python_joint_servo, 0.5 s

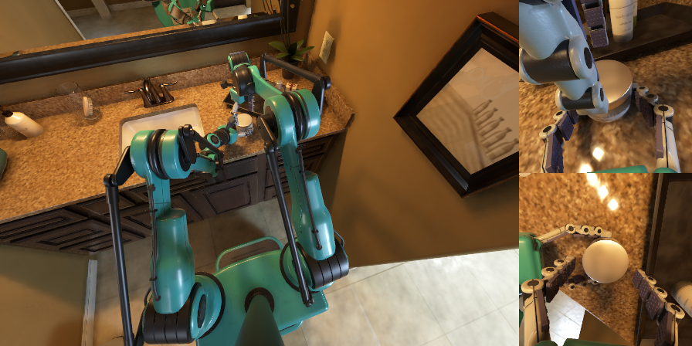R joints -2 47 112 0 89 147, 698 -156 976, 1 0 -100, 57 -82 0, 97. L joints -17 54 153 45 41 127, 694 -147 914, 59 -66 -46, -75 -67 0, 80. Torso joints 173. Camera 39 -20 1662, 45 -15 -88, -31 -95 0
right.servo_j([-0.032, 0.828, 1.963, 0.002, 1.561, 2.564])
right.gripper.move(0.097)
left.servo_j([-0.297, 0.944, 2.677, 0.784, 0.710, 2.223])
left.gripper.move(0.080)
torso.move(0.173)

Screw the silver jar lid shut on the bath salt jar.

right.servo_j([0.090, 0.450, 2.070, 0.045, 1.261, 2.434])
left.servo_j([-0.320, 0.863, 2.558, 0.739, 0.669, 2.277])
left.gripper.move(0.066)
